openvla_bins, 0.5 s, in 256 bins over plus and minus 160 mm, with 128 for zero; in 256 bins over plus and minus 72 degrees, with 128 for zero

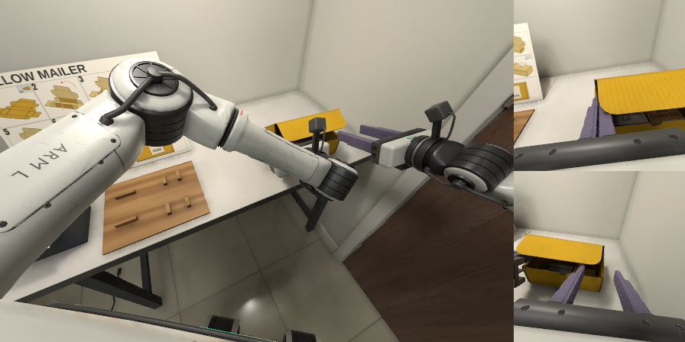R 263 -104 532, -33 -38 86, 93 -28 23, 65. L 48 -87 563, -34 -39 85, 93 -30 24, 2. Base. Head 9 49. Camera 1208, 0 -66 -75

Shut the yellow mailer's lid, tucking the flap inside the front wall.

122 125 100 121 130 95 129 128 128 128 128 128 128 0 128 128 128 128 128
